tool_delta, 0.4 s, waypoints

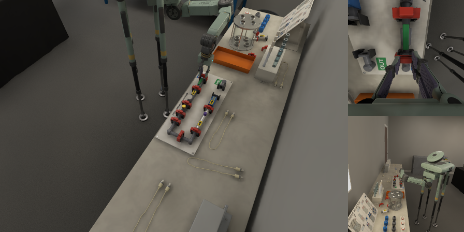R 185 990 1057, 0 100 0, -88 0 48, 27. Base. Camera 1080, 0 81 59, 100 1 0

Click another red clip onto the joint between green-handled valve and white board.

R500500511500500500473 B500500500
